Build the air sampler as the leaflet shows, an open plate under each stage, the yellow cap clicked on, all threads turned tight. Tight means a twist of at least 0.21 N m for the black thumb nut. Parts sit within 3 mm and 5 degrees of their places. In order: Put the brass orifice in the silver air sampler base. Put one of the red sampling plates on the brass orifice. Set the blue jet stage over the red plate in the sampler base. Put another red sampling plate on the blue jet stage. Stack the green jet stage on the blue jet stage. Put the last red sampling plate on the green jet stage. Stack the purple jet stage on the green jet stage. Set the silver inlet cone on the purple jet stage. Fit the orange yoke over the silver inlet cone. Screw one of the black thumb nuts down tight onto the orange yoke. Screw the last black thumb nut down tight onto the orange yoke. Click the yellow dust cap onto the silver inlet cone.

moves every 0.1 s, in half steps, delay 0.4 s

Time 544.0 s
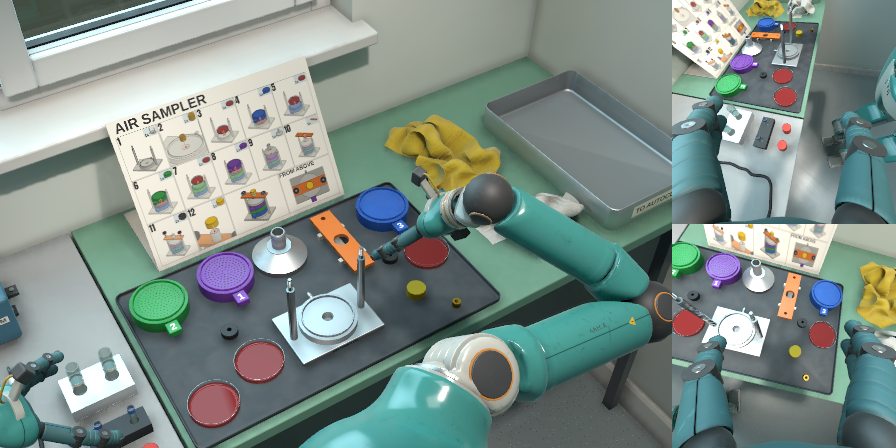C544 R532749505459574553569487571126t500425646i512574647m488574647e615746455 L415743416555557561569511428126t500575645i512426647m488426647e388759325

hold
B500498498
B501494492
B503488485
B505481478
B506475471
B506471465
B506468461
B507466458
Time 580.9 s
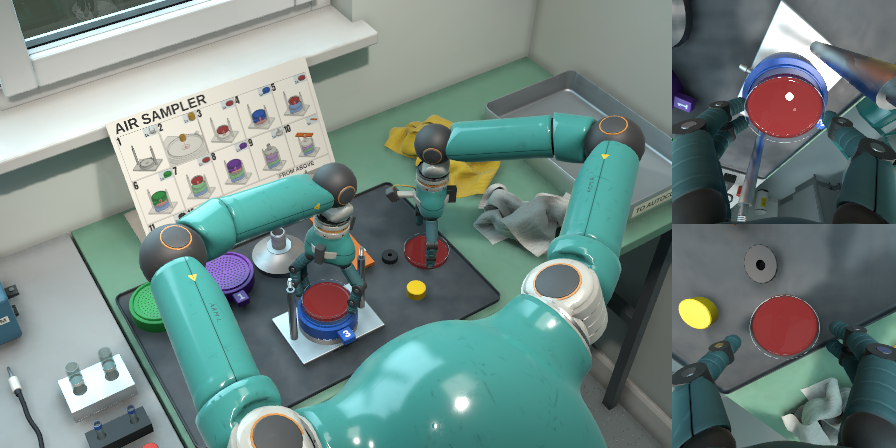C544 R544794542500600500499500600098t500442645i512557646m488557646e613719519 L496785497493599486587500451082t500551645i512452646m488453646e445716457

hold
hold
Lt500494500i500505500m500504500
L500502500t500500501i500500501m500500501
L500500500t500502500i500499500m500498500
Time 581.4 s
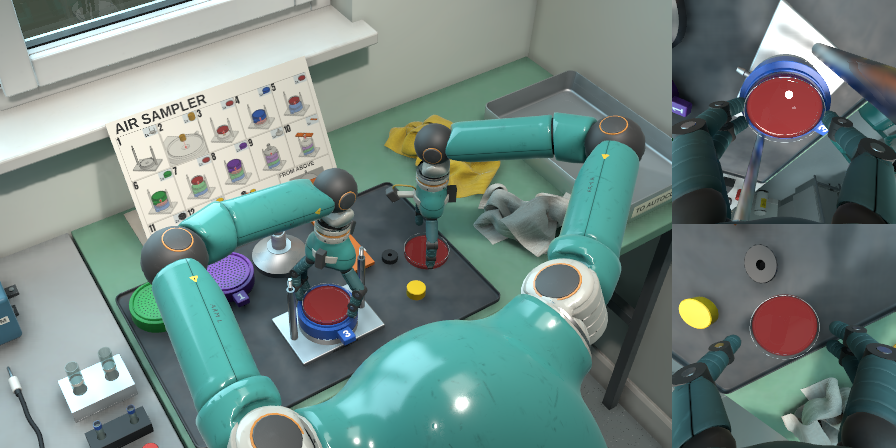C544 R544794542500600500499500600098t500442645i512557646m488557646e613719519 L496788497492599487587500451082t500551645i512452646m488453646e445717457

Lt500503500i500497500m500497500
Lt500504500i500496500m500496500
L500496500t500504500i500494500m500495500
L500476500t500502500i500495500
L500450500i500497500
L497424501
L494406499i500501500
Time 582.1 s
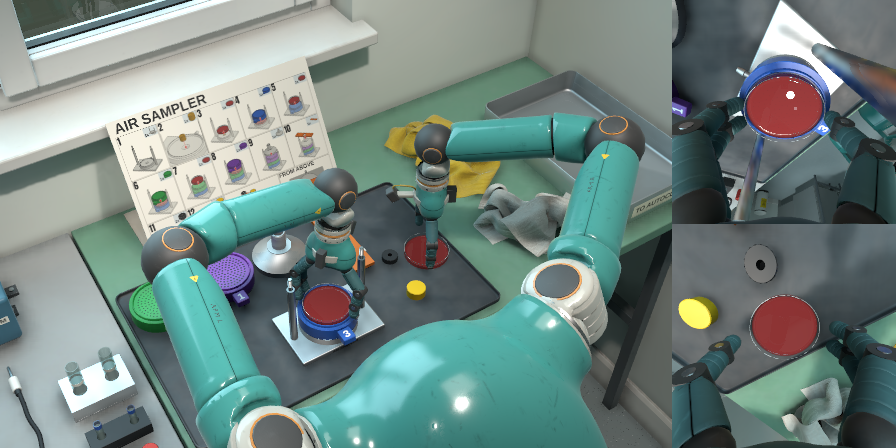C544 R544794542500600500499500600098t500442645i512557646m488557646e613719519 L496788497492599486587500451091t500555645i512448646m488448647e445717457

L486394501i500501500
L476396502502500501500t500503500i500497500m500496500
L461412503513502501500t500512500i500488500m500488500
L447432503525502501500t500512500i500487500m500487500
L431460506532502501500e433474441
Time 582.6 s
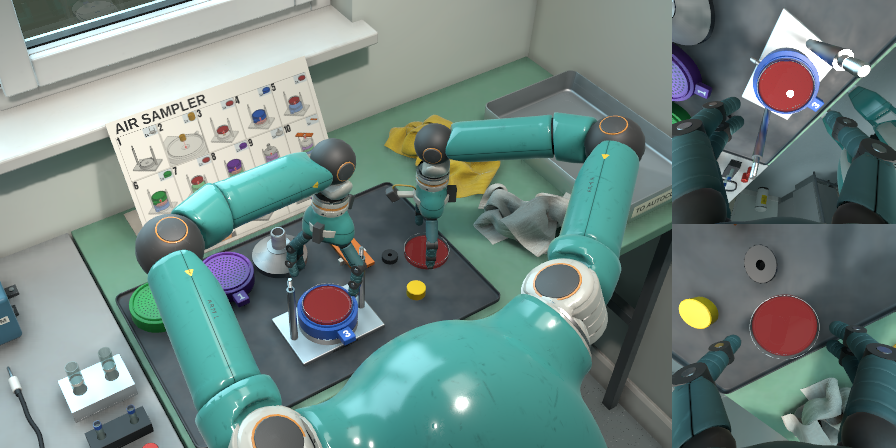C544 R544794542500600500499500600098t500442645i512557646m488557646e613719519 L495767497493599487587500451093t500556645i512445646m488446647e445707454

L419488507537502501500t500504500i500496500e423488433
L412510508538502502500
L407518508537502501500
L406522509537502501500
L405522511532502501500
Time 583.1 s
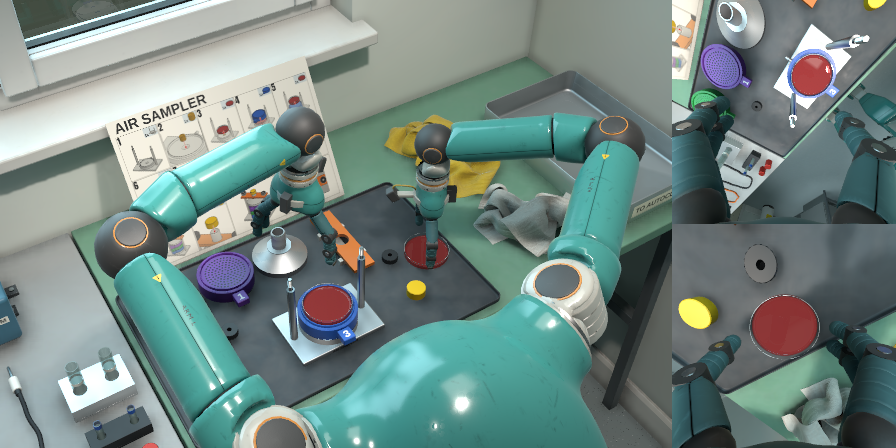C544 R544794542500600500499500600098t500442645i512557646m488557646e613719519 L479752499492599510586512451118t500568645i512433647m488433647e431699441

L401522513508502498500
L396522515482500494500
L393524520469498493500
L394528518467498492500
L399536517466498494500
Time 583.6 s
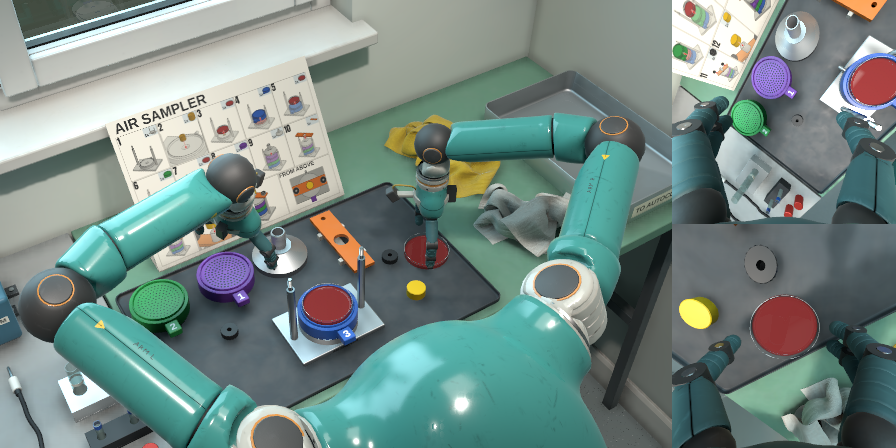C544 R544794542500600500499500600098t500442645i512557646m488557646e613719519 L454757502492593535586525454120t500569645i512432647m488433647e413705423

L406550516466498494500
L426570514475500495500e519532542
L445588509487500499500
L466590506
L485586502
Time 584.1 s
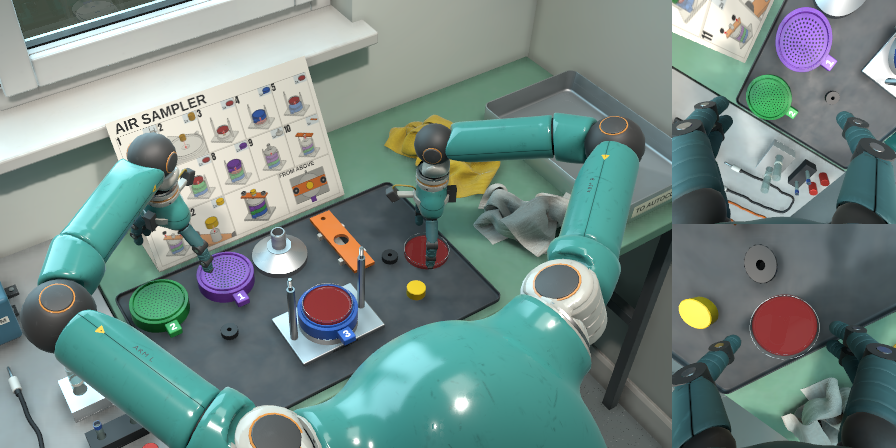C544 R544794542500600500499500600098t500442645i512557646m488557646e613719519 L427767506499600506587504451120t500569645i512432647m488433647e415713429

L495562501
R500500500 L500540500500500500500
L502520501
L502512501
L500506500
